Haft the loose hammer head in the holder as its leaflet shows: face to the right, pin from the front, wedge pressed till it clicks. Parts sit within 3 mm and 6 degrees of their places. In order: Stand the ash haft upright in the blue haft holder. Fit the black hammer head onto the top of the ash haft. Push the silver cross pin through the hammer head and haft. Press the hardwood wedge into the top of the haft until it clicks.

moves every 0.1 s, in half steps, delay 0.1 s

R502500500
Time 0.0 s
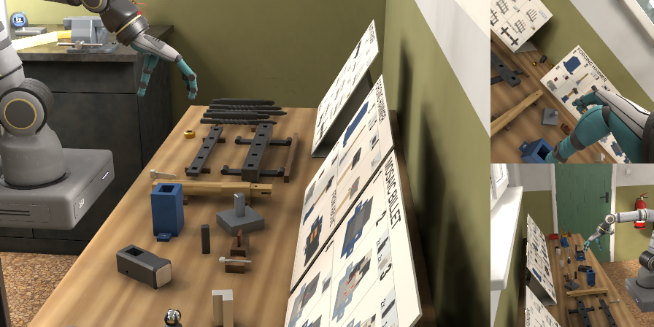C521 R463585571500600500599500485081t513490603i518589604m503590605e364539600

R500492502500496498500t500506501i500494501m500494500
R500480504498492496500t500511501i500489501m500488500
R499460506495482494500t500511501i500488501m500488500
R497440510493470491500t500512500i500489500m500488500
R495424510493458487500i500494500
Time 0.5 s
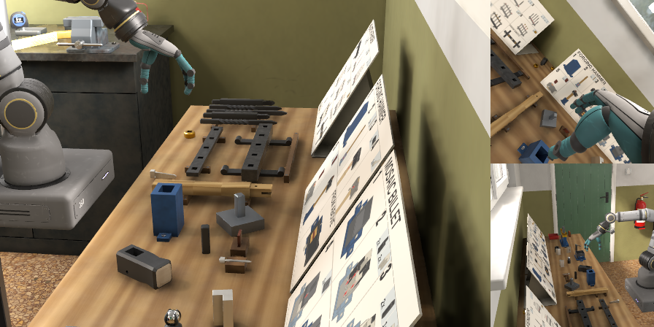C521 R463582571502600499599498490068t513499605i518579606m503580605e363540600

R493416509494450482500t500509500i500495500m500497500
R494422501497448484500t500502500i500499500m500498500
R495438492499448486500t500501500
R501460484501452490500t501513499i500492500m500494500
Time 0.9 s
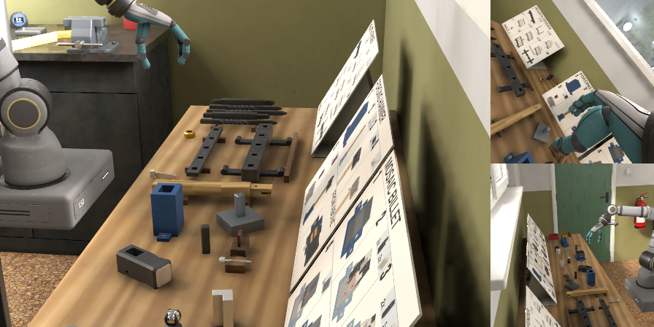C521 R462569573512599497598489517052t513508605i518572606m503573605e360541595

R508480479503454492500t500502500i500498500m500497500
R514498479506458495500t500507500i500495500m500497500
R520510480506462499500t499495500i500501500
R523522482506468503500
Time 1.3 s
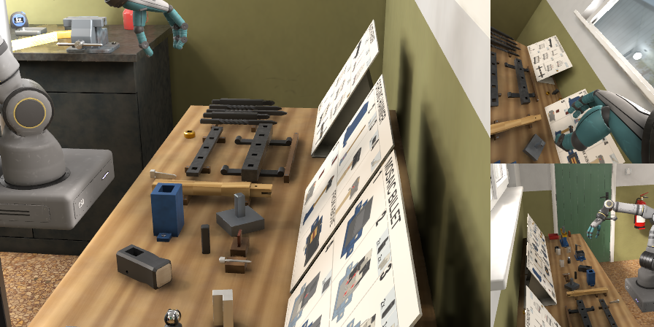C521 R463564570517598502589484543043t513514604i518568606m503569605e365541588

R525528486504472504500t500496500e552496473
R525532490504474504500
R527534492505476506500
R528538494505476506500
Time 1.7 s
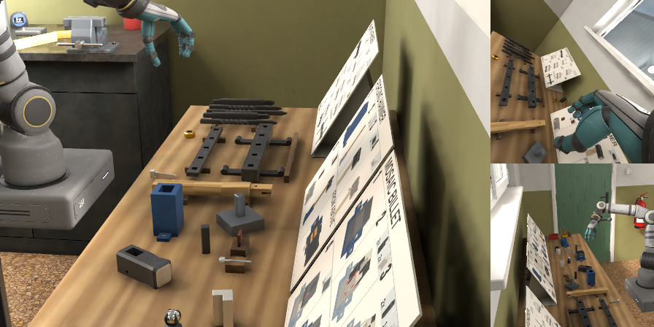C521 R466568568514599509580483558046t513510604i518568606m503568605e374540584

R530540497505478508500
R530546501505478508500
R533552505503476510500
R535560509503474512500
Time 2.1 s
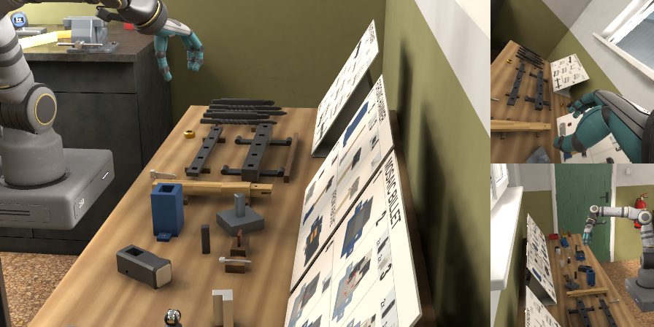C521 R471575567509599513571485568046t513510605i518568606m503568605e382543577

R539568515503472514500
R542578522503470516500
R543588530503466516500
R542598541502464520500
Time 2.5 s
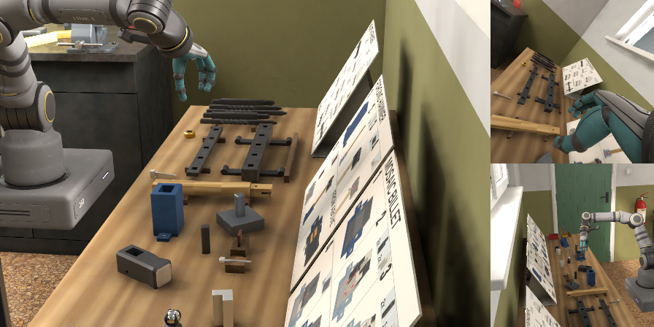C521 R477586570498599516560488579046t513510605i518568606m503568605e391549567

R540606549502460522500
R537612557500458524500e599560485
R532618564498456524500e602562499
R524614566496458524500
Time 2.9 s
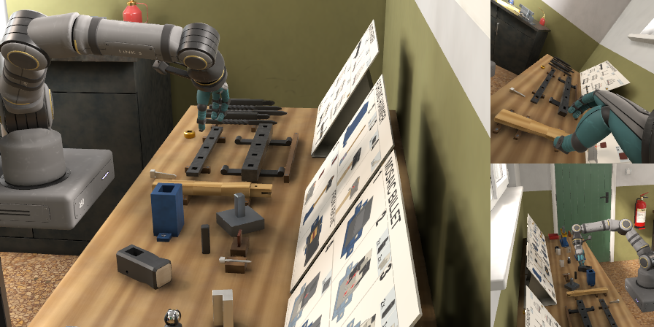C521 R483604578482597515541493591046t513510605i518568606m503568605e407559561

R515608563496462522500
R506590550497470516500
R499570536499480512500
R496546520499488506500
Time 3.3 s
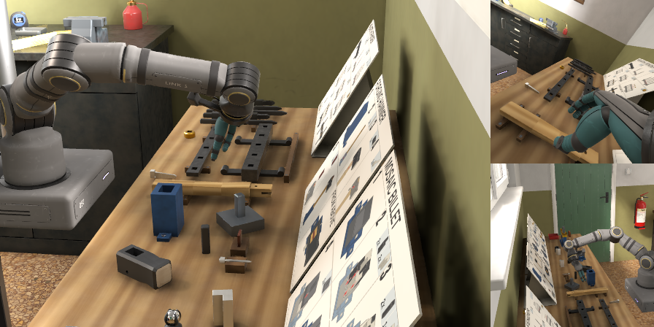C521 R486623588466594508519499598046t513510605i518568606m503568605e422570563

R497526510
R498512504
hold
hold
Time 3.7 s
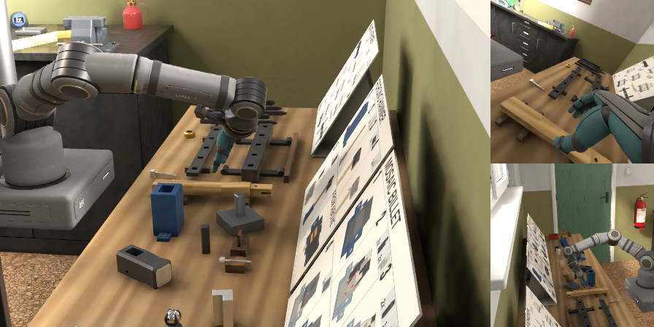C521 R485629591463593505514500599046t513510605i518568606m503568605e425573563

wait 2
R498506500t500504500i500497500m500496500
R496514500i500498500m500499500
R492528501t500508499i500495499m500497499
R490540501t500501500i500499500m500499500
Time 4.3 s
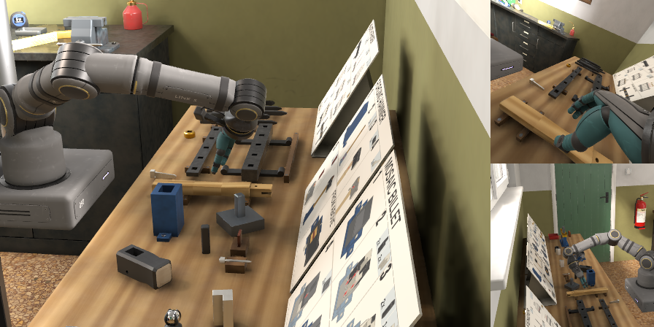C521 R485630591463593505514500599042t513512605i518567606m504566605e425573563

R488546503t500505499i500495499m500497499e497508492
R486546503t500498500i500500501m500499500e497508492
R486542503500502500500i500501500e497504494
R486534501t500501500i500498500m500498500
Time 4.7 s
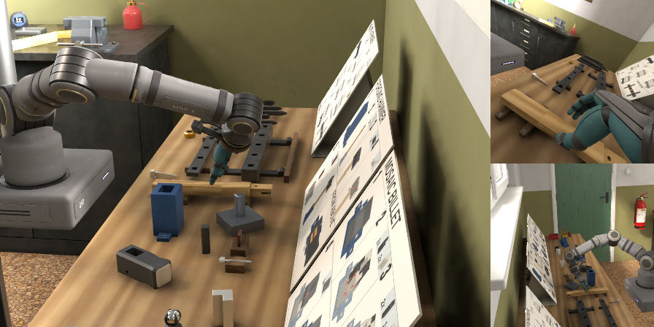C521 R483638591463593505514500599035t513517604i518563605m504564605e424574561

R490524501t500504501i500494500m500496501
R494516501i500495500
Rt500504500i500495500m500496500
Rt500505500i500499500m500494500
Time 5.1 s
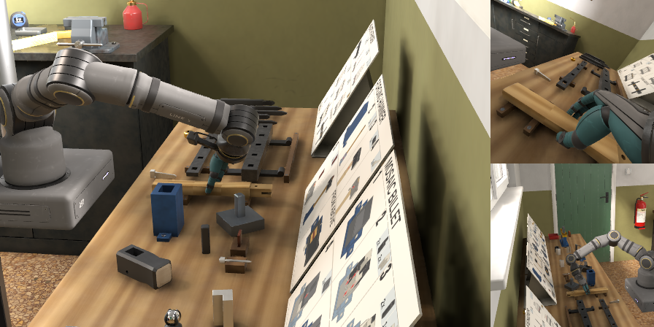C521 R481643592463593505515500599030t513518605i518560606m504561606e424575560

Rt500501500m500494500
Rt500503499i500497499m500499499
Rt500508498i500493498m500498498
Rt501514497i500491498m500497498
R500500500t501515497i500491498m500496499
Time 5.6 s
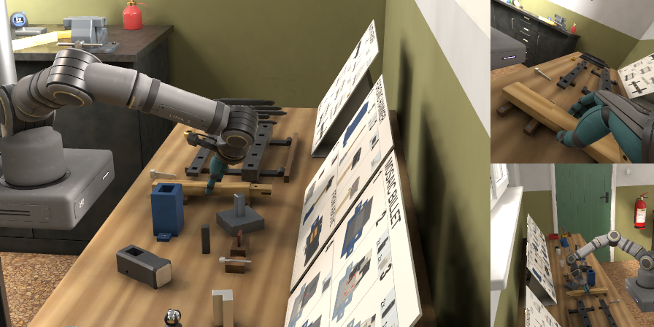C521 R481643591463593505515500599027t513519604i518558605m504559605e423575560

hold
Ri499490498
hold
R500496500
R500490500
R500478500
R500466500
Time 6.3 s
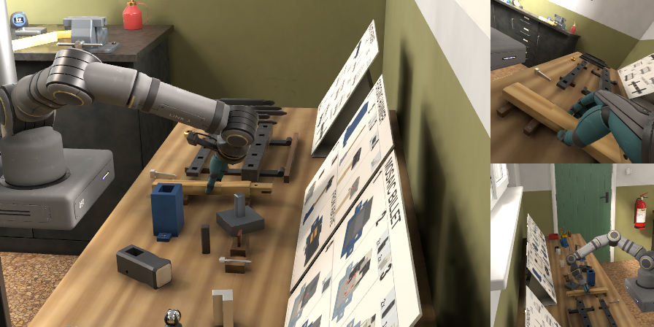C521 R481642592463593505515500599026t513520605i517558606m503559605e423575560

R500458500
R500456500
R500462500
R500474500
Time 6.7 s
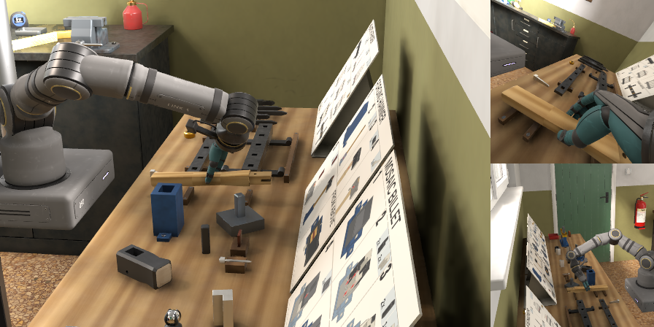C521 R481636592463593505515500599026t513520605i517558606m503559605e422572561

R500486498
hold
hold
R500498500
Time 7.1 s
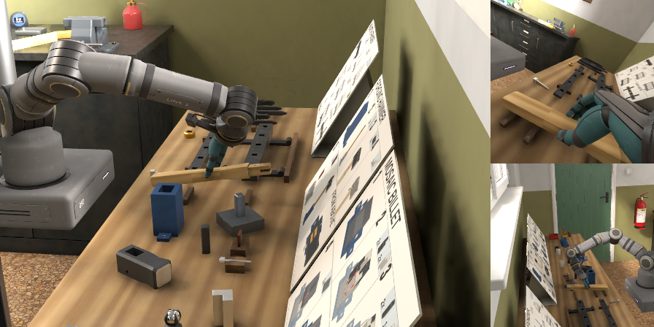C521 R481633591463593505515500599025t513521605i517557605m503559605e422571561

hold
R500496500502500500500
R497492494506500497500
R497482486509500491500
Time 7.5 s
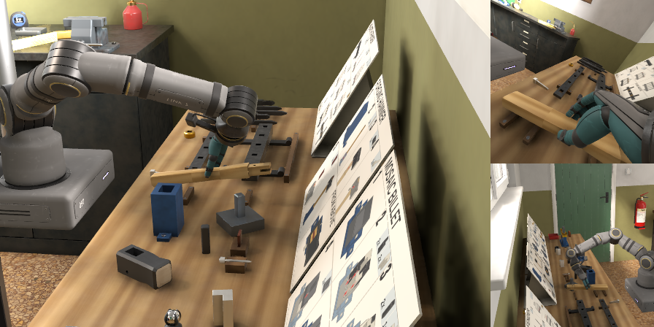C521 R481633591463593506515500599025t513521605i517557605m503559605e422571561

R492466473516502481500
R487450461524502470500
R480436450528504457500e419482463
R477424442530504449500e407482464
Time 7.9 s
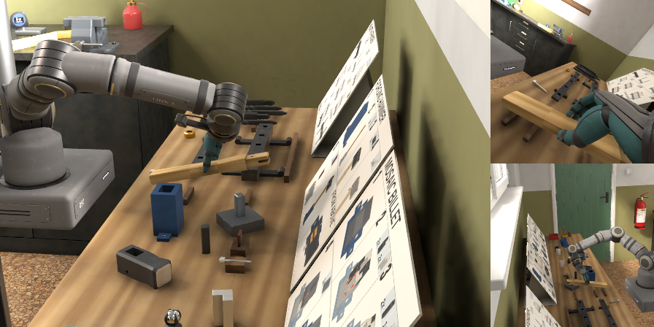C521 R480627587475596516515488598025t513521605i517557605m503559605e416570558

R473418440527506441500e397482469
R471416440521506440500
R467418443515508437500
R465420445507508437500
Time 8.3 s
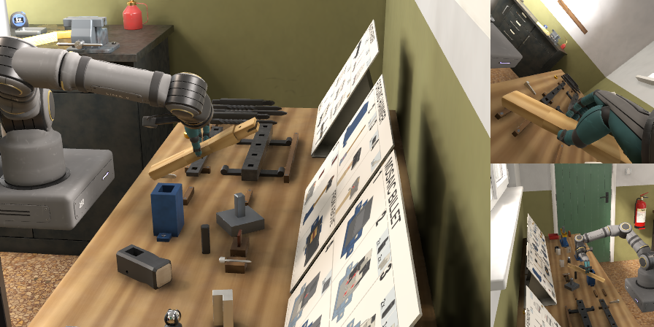C521 R476613577509595530510469594025t513521605i517557605m503559605e399567552

R461424447500508436500
R460426451494510434500
R456430454486510433500
R452436454480512433500
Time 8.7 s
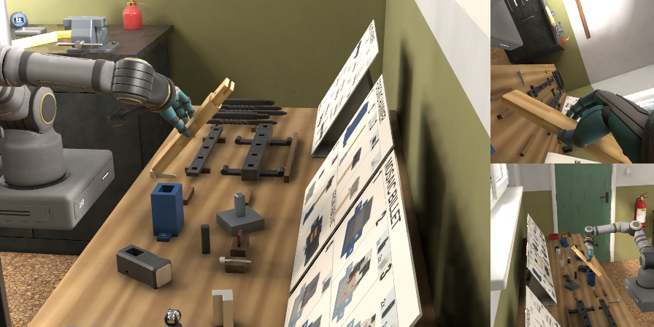C521 R471600568546584529503466594025t513521605i517557605m503559605e379566551

R448448454470512434500
R446464458464512437500
R453482464463512447500
R461498471468510457500
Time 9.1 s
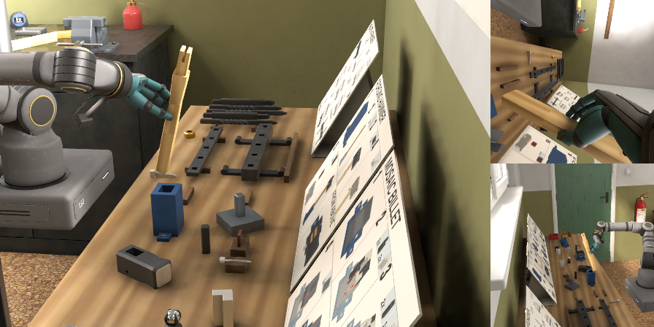C521 R463591560577563511499483599025t513521605i517557605m503559605e358570554

R474508480477506472500
R485514489485504483500
R494514495
R500510498
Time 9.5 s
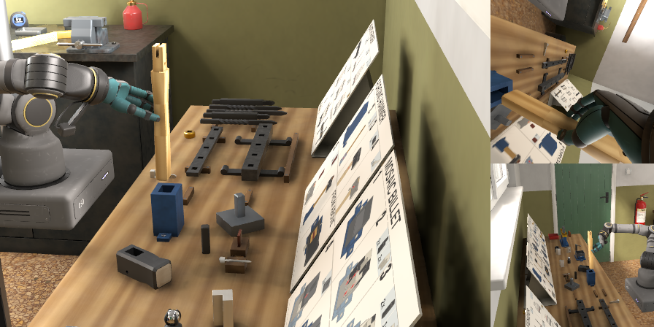C521 R459592556587549500502497600025t513521605i517557605m503559605e347576558

R502506500
hold
hold
hold
hold
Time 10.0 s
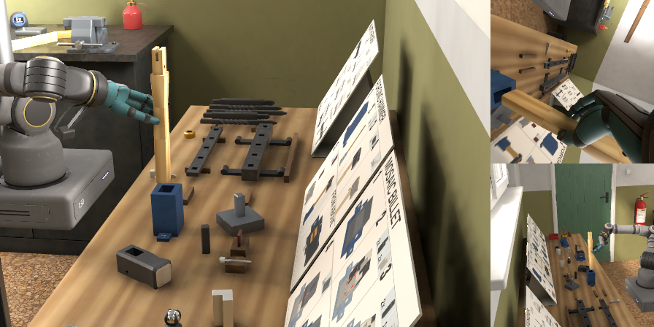C521 R459593556587549500502497600025t513521605i517557605m503559605e347576558

hold
hold
R502498500
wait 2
R502504500500500498500
R502508502500500496500
R502516502498500496500
R502520502497500494500
R502526502
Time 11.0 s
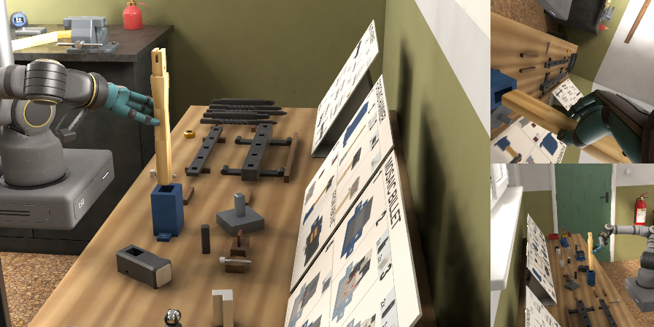C521 R459594556588548500502497600025t513521605i517557605m503559605e346577558

R502530502
R502540500e498508498
R502546500
R502556500
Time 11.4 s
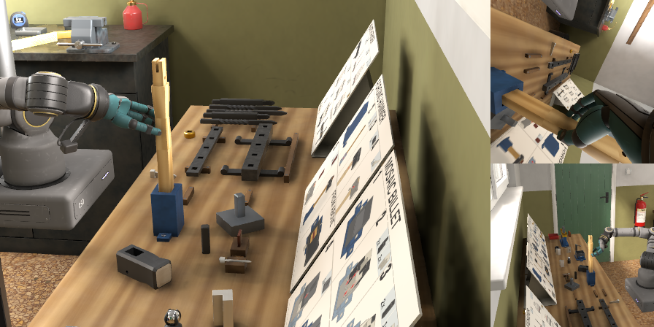C521 R459599557589546499502498600025t513521605i517557605m503559605e345580558

R502560500
R502558500
R502552500
R502542500
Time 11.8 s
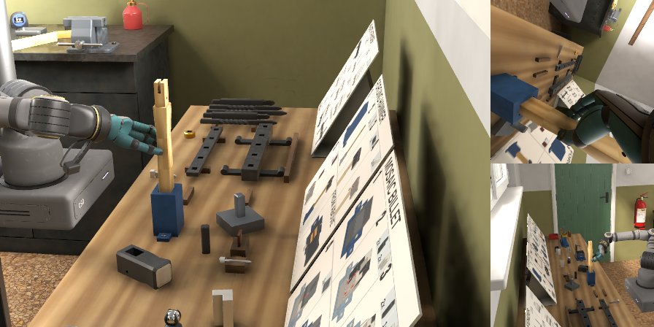C521 R459609556589546499502498600025t513521605i517557605m503559605e345583557

R500530502
R500520500
R502512500
hold
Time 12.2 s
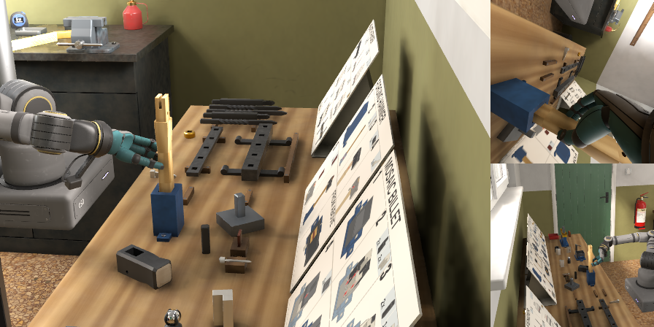C521 R459615557589546499502498600025t513521605i517557605m503559605e345586556

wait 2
Rt500507498i500496499m500498499
Rt501500500i500499500m500499500
Rt500499500i500501500m500501500
Rt500498500i500502500m500502500
R500500500t500498500i500502500m500503500
R496498500500500504500t500497500i500503500m500503500
R486496501501500510500t500492500i500508500m500508500
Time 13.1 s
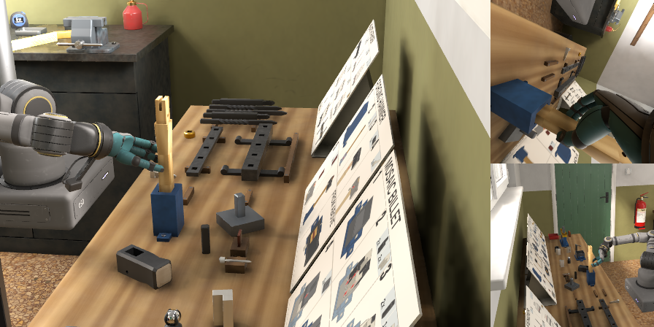C521 R459616557589546499502498600030t513518605i517560606m503561605e345586556

R478494502503500516500t500492500i500508500
R466492501504500524500
R459490495507502532500
R458494478509508539500t500499500
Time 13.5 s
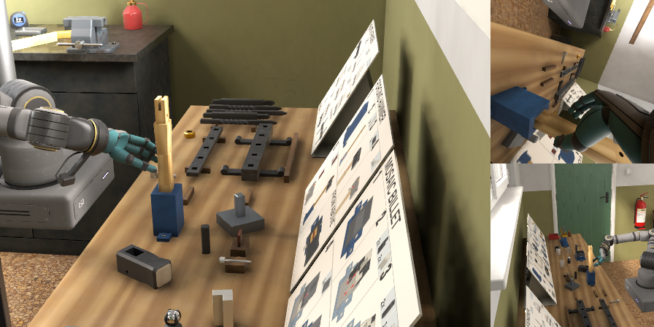C521 R455615557585553500502497600045t513511605i518567606m503568606e344582558

R462500457512514545500t500499500i500502500m500502500
R474508432514520551500t500493500i500507500m500507500
R488514413517526553500i500507500
R504520401517532555500
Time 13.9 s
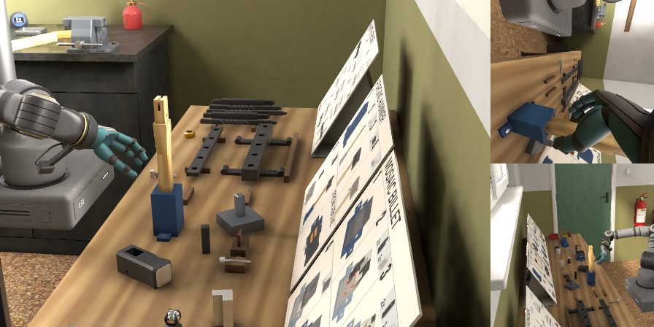C521 R448616551569572499510492599050t513508605i518570606m503571606e347573561

R515522398515536553500
R524522404512538551500
R530520411512536547500
R533520419512534545500
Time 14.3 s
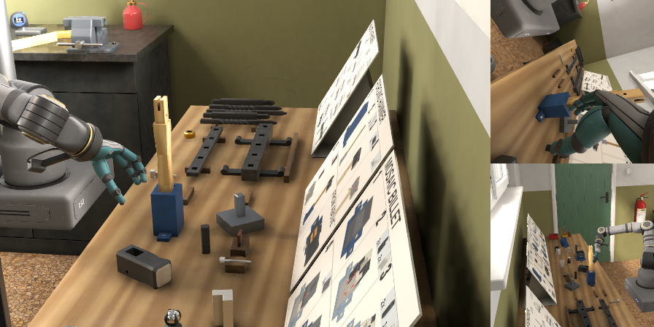C521 R448620534542591496533489594060t513503605i518575606m503576605e361567555

R532520425512532541500
R530518431509530537500
R529518437507528534500
R524520448507524530500
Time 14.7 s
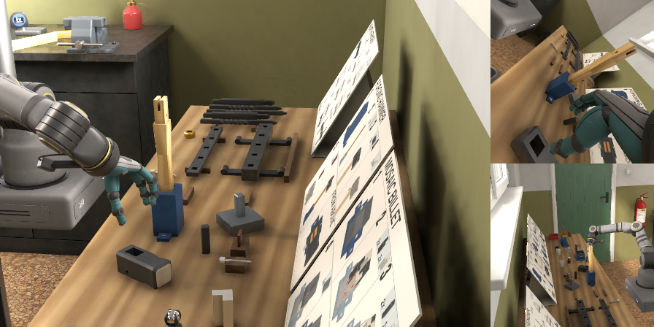C521 R453623520517598497552493585060t513503605i518575606m503576605e376569550

R520524458504518524500
R514524473503512516500
R511522483501508510500
R505518492
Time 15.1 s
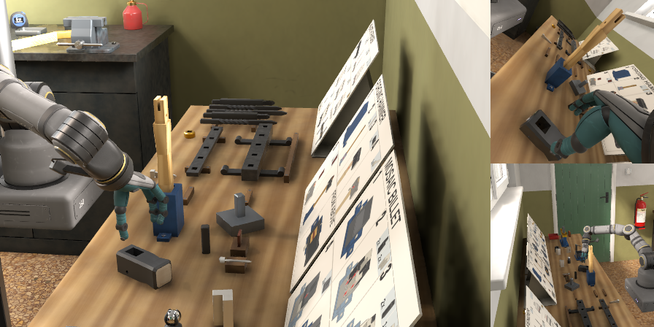C521 R456627512502600500562499578060t513503605i518575606m503576605e387574546

R504514496
hold
hold
hold
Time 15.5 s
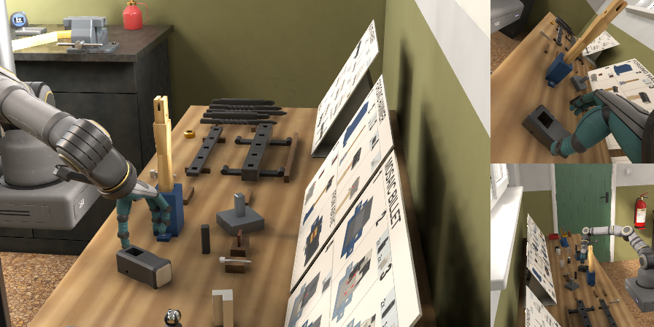C521 R456629511500600500564500577060t513503605i518575606m503576605e389575546

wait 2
R500506500t500504500i500497500m500496500
R500514502
R502528502t500501500i500501500m500500499e502504498
R502538502t500507500i500496500m500497500
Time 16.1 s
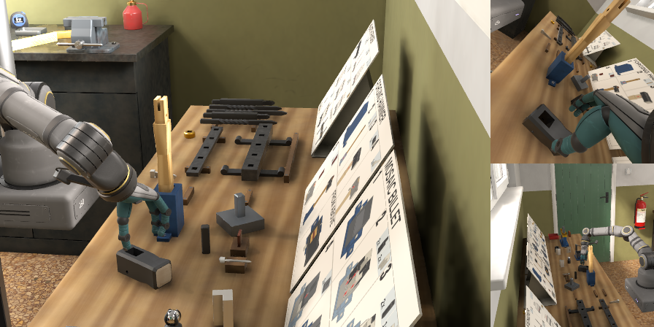C521 R456631511500600500564500577055t513506605i518573606m503572605e388576546

R502546502t500501500i500499500m500499500
R502546502t500507500i500496500m500497500
R502542500t500498500i500500499m501500500
R502534500t500501500i500499500m500497500
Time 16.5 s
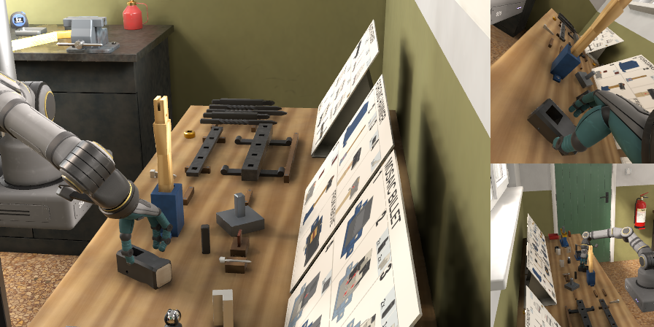C521 R456639511500600500564500577049t513510605i517571606m503571605e389578545

R500524500t500503500i500495500m500495500
R500516500
Rm500495500
Rt500504500i500495500m500495500
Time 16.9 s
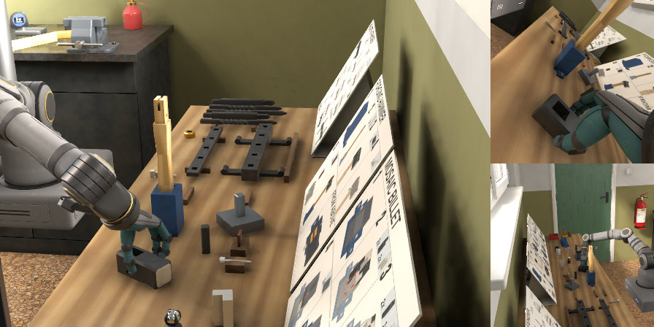C521 R456643511500600500564500577042t513512605i517567606m503567605e389580544

Rt500504500i500495500m500495500
Rt500504500i500494500m500500499
R500500500t500505499i500496499m500498499
Rt501518496i500489497m500494498
Rt502529491i500481495m500489498
Rt503531489i499479494m500488497
Rt503532489i499478494m500487497
hold
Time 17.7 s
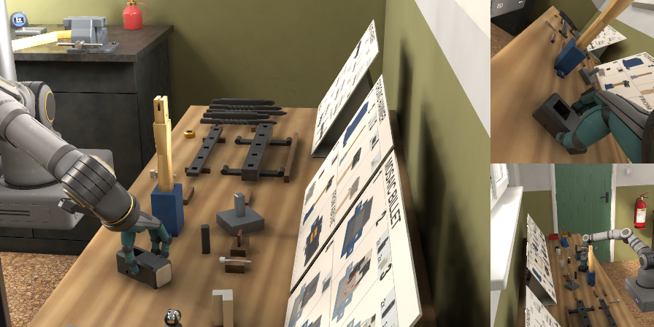C521 R456643511500600500564500577034t513517604i517563605m503563605e389580544

hold
R502494500
R502486500
R502472500
R500456500
R500440502
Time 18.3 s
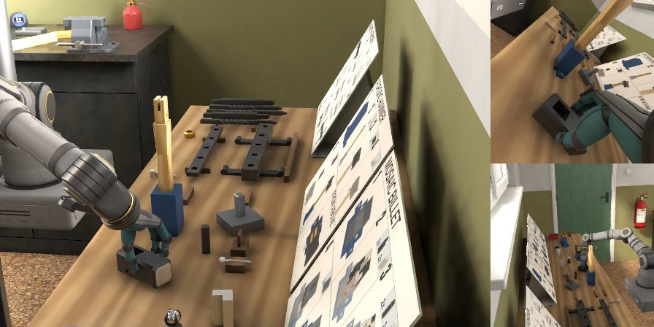C521 R456642511500600500564500577034t513516605i517562605m503563605e389580544

R500430502
R500440502
R500456502
R500474502
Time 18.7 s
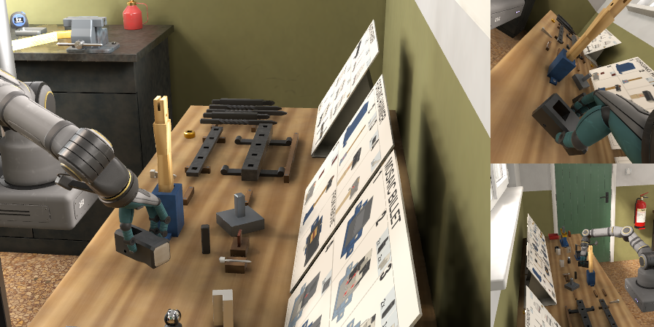C521 R456632511500600500564500577034t513516605i517562605m503563605e388576545

hold
hold
hold
R500482504500504502500
R503466506500506502500
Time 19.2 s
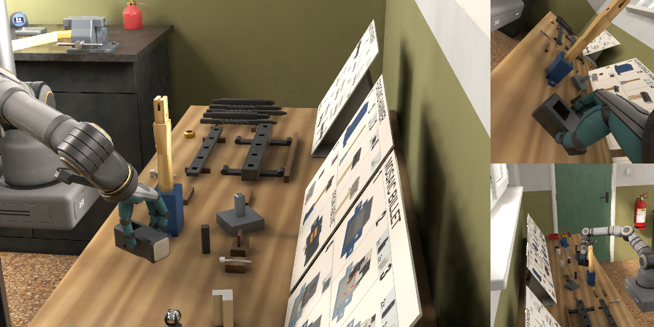C521 R456631511500600500564500577034t513516605i517562605m503563605e389575546

R503436512500512504500e502464518
R506410518501518506500e500450526
R506386528499524510500e499436536
R507370536499530512500e496432543
